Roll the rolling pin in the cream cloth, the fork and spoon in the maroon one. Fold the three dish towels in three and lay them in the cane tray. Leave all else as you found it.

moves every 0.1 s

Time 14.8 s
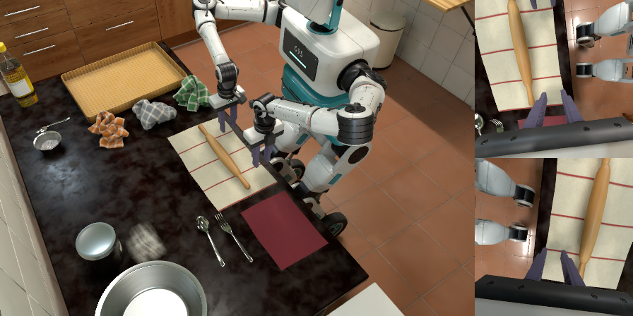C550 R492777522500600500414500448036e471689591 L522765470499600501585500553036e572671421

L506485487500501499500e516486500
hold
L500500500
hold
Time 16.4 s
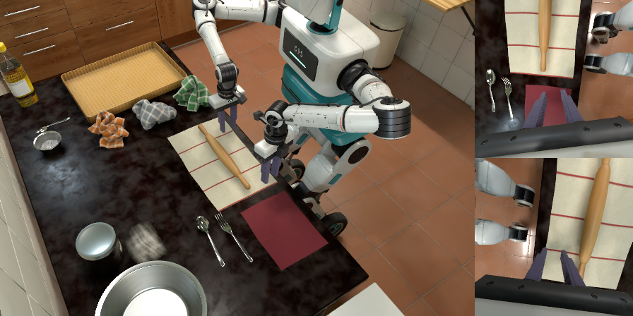C550 R492777522500600500414500448036e471689591 L527758447497600493573507568036e592664419

L512492468498488502500e529497499
L514492469499487503500e531499500
L516493470500487503500e532502500
L517494473500487503500e532505500
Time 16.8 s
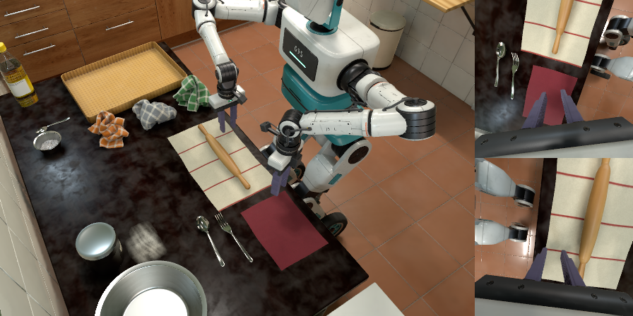C550 R492776522500600500414500448036e471689591 L534754432493599492556511582036e606664419

L518497476501487503500e531509500
L518500480503487503500e531512500
L516502484505488504500e530515501
L514504489506489504500e528520500
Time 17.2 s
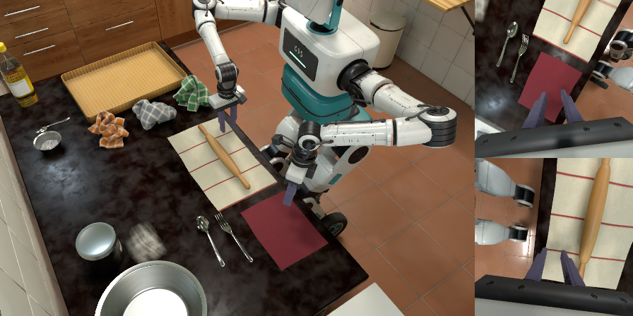C550 R492777522500600500414500448036e471689591 L541754424488599496538508592036e620670418

L512507495507489504500e525524500
L509510500508491504500e521525500
L504512506508493504500e518528499
L499513511509494504500e512533497
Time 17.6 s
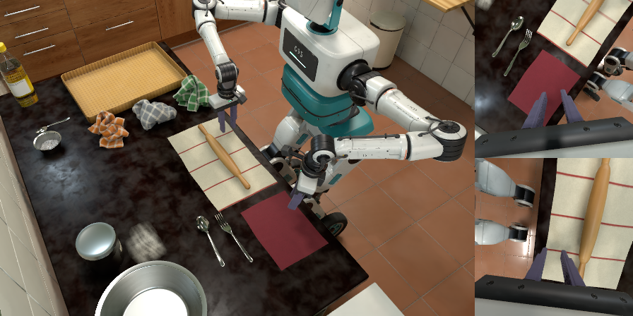C550 R492777522500600500414500448036e471689591 L544759425481598507526498597036e630682418

L495514516510496504500e508534497
L491513521511499504500e502536496
L486512527511501504500e496536496
L482510530510503504500e490534495
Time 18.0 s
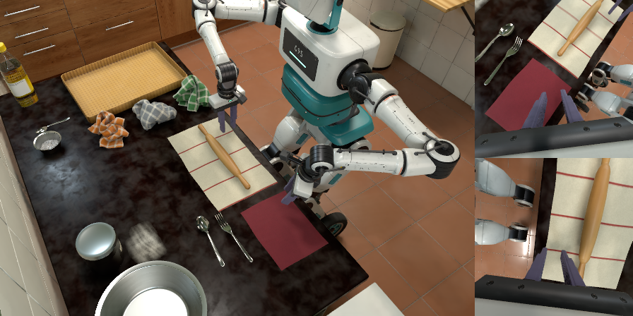C550 R492777522500600500414500448036e471689591 L539764435476594523525483595036e631697416

L480509534509505503500e485531494
L477505536508507504500e479529495
L476503539507509503500e473526494
L479502540506510502500e471519494
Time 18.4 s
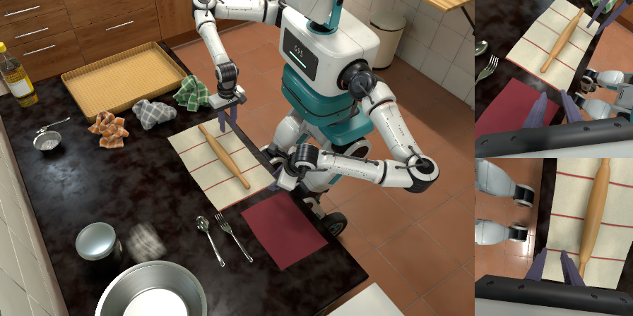C550 R492777522500600500414500448036e471689591 L530767452475590536537474589036e622710414

L479499539504511502500e467515495
L481498539503512502500e465510496
L484497537501512501500e464504496
L487497534499513500500e462500497
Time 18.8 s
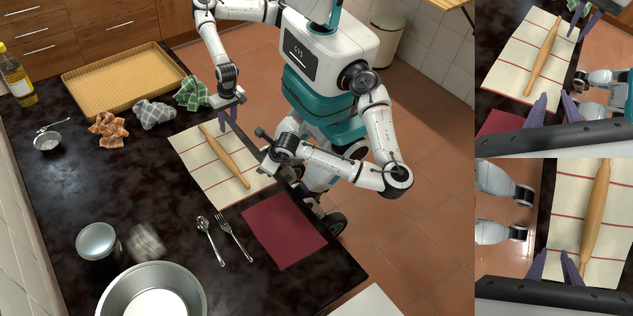C550 R492777522500600500414500448036e471689591 L522766468481588543553472580036e607715412

L489497531497513500500e463495498
L492498527495513500500e465491499
L494498524494512500500e465488501
L496499519493511499500e467485502
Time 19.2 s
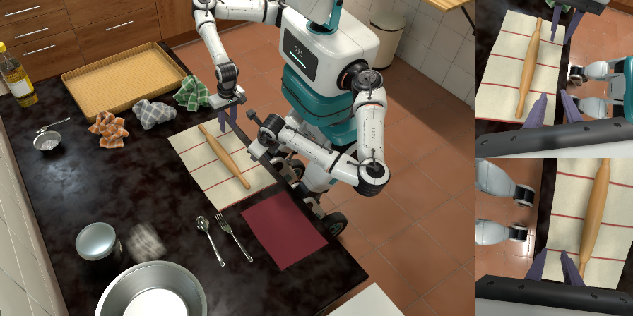C550 R492777522500600500414500448036e471689591 L519765479489591539566477571036e590712412

L498500515492511499500e470483503
L499500511492510499500e473481504
L499501506491509499500e475479505
L499501502490508499500e476476506
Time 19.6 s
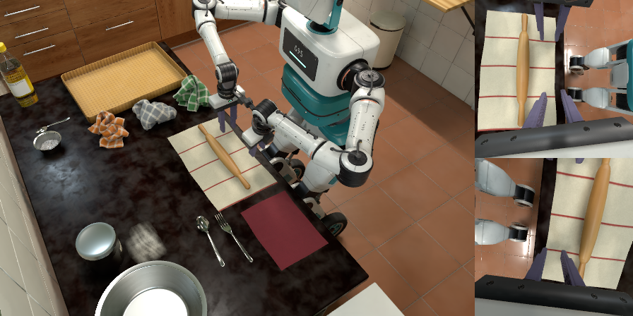C550 R492777522500600500414500448036e471689591 L518765484496596527577486562036e577703414

L500501500490508499500e479477507
L501500498491507499500e483479507
L500500496491505499500e486480506
L500500494491504500500e488482507
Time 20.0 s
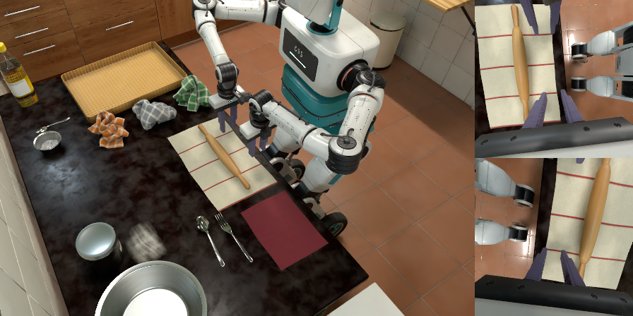C550 R492777522500600500414500448036e471690591 L518766483499599512583494556036e569694417

L500500494492504500500e490484506
L500500494494503499500e491487506
L499499494494502499500e493486505
L500500495495502500500e495491504
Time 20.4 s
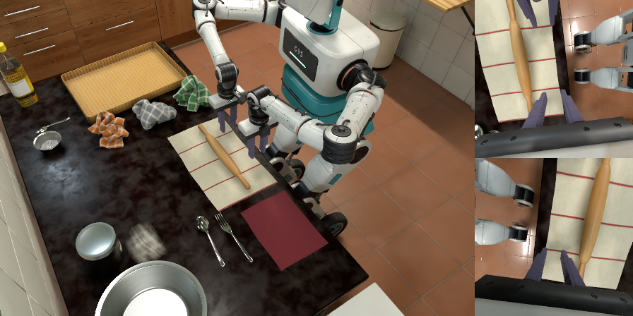C550 R492777522500600500414500448036e471689591 L518765480500600503585499553036e565687420

L500499497497501500500e497493503
L500499497498501500500
hold
hold
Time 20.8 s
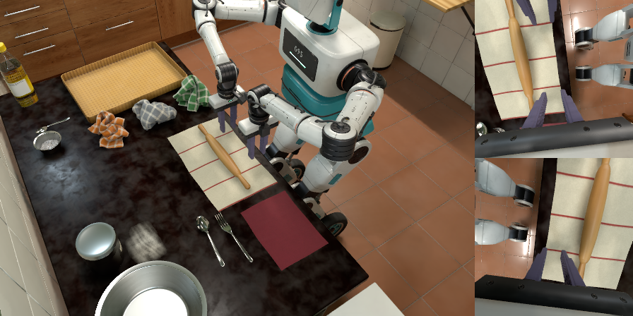C550 R492777522500600500414500448036e471689591 L518765479500600500586500552036e565685421

L500502500
R500502500 L501508501
R500505501 L501515501
R501506501 L501518501
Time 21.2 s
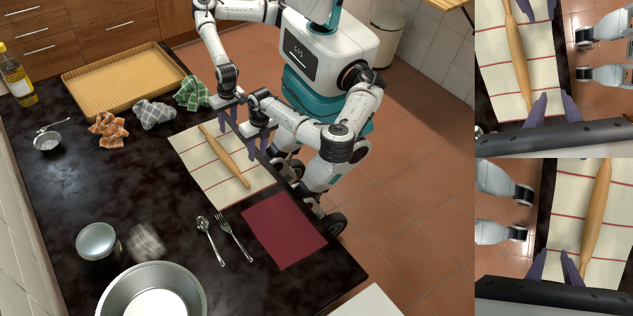C550 R492778522500600500414500448036e471690591 L519770479500600500586500552036e564687421

R501505500 L500518500
R501505500 L500518500500499500500
R500505500 L500518500
R501505501 L501518500
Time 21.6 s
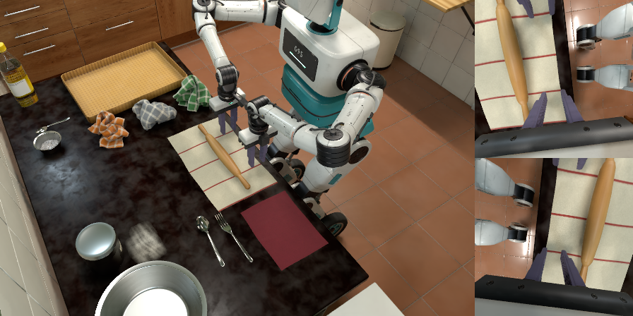C550 R493780522500600500414500448036e471691591 L519778479500600500585500552036e563691421

R501505501 L501516500
L501510501
R500501500
L500500500
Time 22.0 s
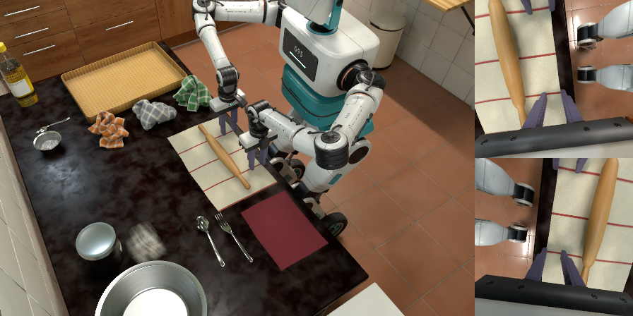C550 R493781522500600500414500448036e471692591 L519781480500600500585500552036e562694421

hold
hold
R500501500 L500501500
R500502500
